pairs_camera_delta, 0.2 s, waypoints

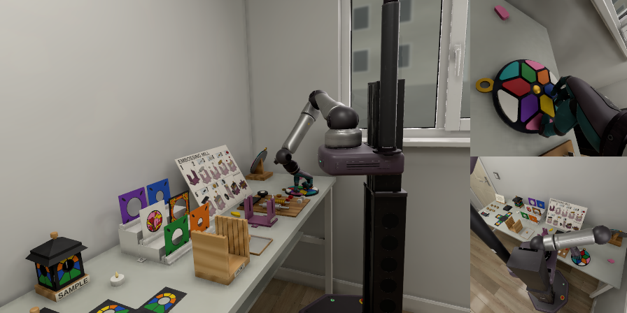R 351 182 1531, 12 98 16, 88 -18 45, 28, tips 16 17 107, 16 77 108, 6 43 74, -10 40 66, -21 39 60. Base. Camera 485, -6 -98 -18

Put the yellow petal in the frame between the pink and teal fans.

position x=-2 y=-29 z=-6 rotation rx=+0.6 ry=+2.3 rz=+1.3 grip=-1 thumb thumb_x=+0 thumb_y=+0 thumb_z=+0 index index_x=+0 index_y=-1 index_z=+0 middle middle_x=+0 middle_y=+0 middle_z=-1 ring ring_x=+0 ring_y=+0 ring_z=+0 little little_x=+0 little_y=+0 little_z=+0 | base forward=+0 left=+0 turn_left=+0.0
